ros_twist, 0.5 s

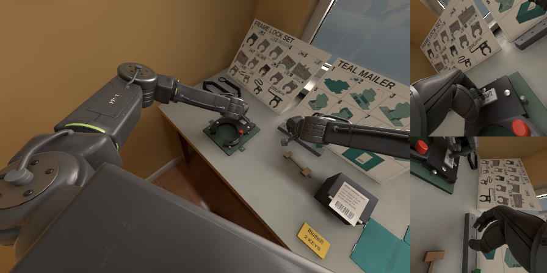R 559 -160 873, 17 -35 -92, 89 45 0, 24, tips 13 21 104, 20 57 105, 6 57 105, -8 34 55, -18 33 50. L 590 54 832, 12 -3 -99, -98 18 -12, 0, tips 17 -37 67, 15 -38 104, 5 -37 63, -8 -34 56, -19 -32 50. Base. Camera 118 28 1368, 49 22 -84, 40 -91 0

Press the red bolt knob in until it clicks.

right_twist: {linear: {x: -0.002, y: 0.000, z: 0.001}, angular: {x: 0.00, y: 0.00, z: 0.00}}
right_gripper: {position: 0.023}
right_thumb: {thumb_x: 0.000, thumb_y: 0.000, thumb_z: 0.000}
right_index: {index_x: 0.000, index_y: 0.000, index_z: 0.000}
right_middle: {middle_x: 0.000, middle_y: 0.000, middle_z: 0.000}
right_ring: {ring_x: 0.000, ring_y: 0.000, ring_z: 0.000}
right_little: {little_x: 0.000, little_y: 0.000, little_z: 0.000}
left_twist: {linear: {x: -0.120, y: -0.031, z: 0.025}, angular: {x: 0.00, y: 0.00, z: 0.00}}
left_gripper: {position: 0.000}
left_thumb: {thumb_x: 0.000, thumb_y: 0.000, thumb_z: 0.000}
left_index: {index_x: 0.000, index_y: 0.000, index_z: 0.000}
left_middle: {middle_x: 0.000, middle_y: 0.000, middle_z: 0.000}
left_ring: {ring_x: 0.000, ring_y: 0.000, ring_z: 0.000}
left_little: {little_x: 0.000, little_y: 0.000, little_z: 0.000}
cmd_vel: {linear: {x: 0.000, y: 0.000}, angular: {z: 0.000}}
